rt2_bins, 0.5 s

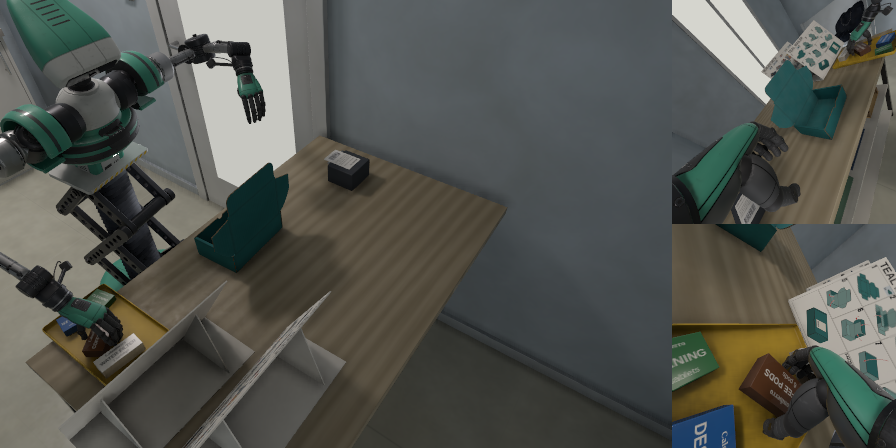R 461 -511 844, 10 -19 -98, 90 44 0, 77, tips 15 1 124, 21 92 125, 4 92 125, -13 93 122, -27 93 108. L 457 274 1087, 12 -12 -99, -69 70 -17, 50, tips 14 -15 124, 21 -79 125, 4 -80 125, -13 -80 122, -27 -82 109. Base. Camera 1356 -885 1931, -32 65 -69, 90 43 -1

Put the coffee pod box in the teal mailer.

0 128 128 128 128 128 128 157 128 143 128 128 117 128 128 114 128 128 117 128 128 117 130 128 128 128 128 128 128 122 128 128 128 128 128 128 128 128 128 128 128 128 128 128 128 128 128 128
